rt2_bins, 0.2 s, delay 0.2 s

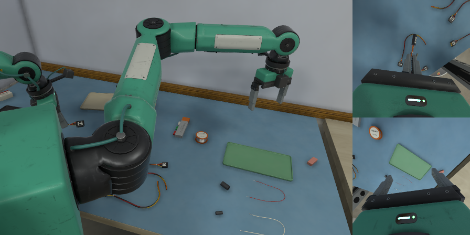R 247 -779 223, 0 0 -100, 0 -100 0, 110. L 476 -154 151, 1 -26 -97, -100 -1 0, 4. Camera -286 -185 657, 74 -37 -57, -42 -91 4

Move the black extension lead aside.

0 128 128 128 128 128 128 0 159 117 133 129 129 94 255
